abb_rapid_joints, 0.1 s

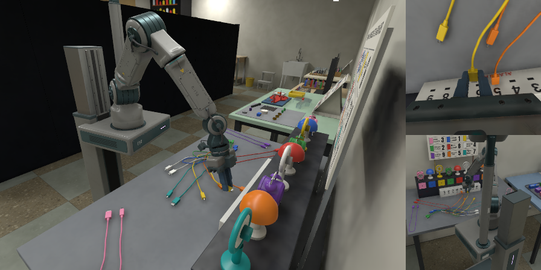R joints 35 45 26 106 -61 20 54, 611 -162 60, 32 -12 -94, 31 95 -1, 17. Torso joints 544. Camera 729 -751 526, -32 85 -42, 93 37 4
MoveAbsJ [35.5,45.4,25.7,106.5,-61.5,20.4,54.2], vmax, fine, tool0;
g_MoveTo 17.1;
Set_torso [543.7];

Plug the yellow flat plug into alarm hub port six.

MoveAbsJ [37.4,49.8,28.4,102.2,-61.4,21.1,46.8], vmax, fine, tool0;
g_MoveTo 0.0;
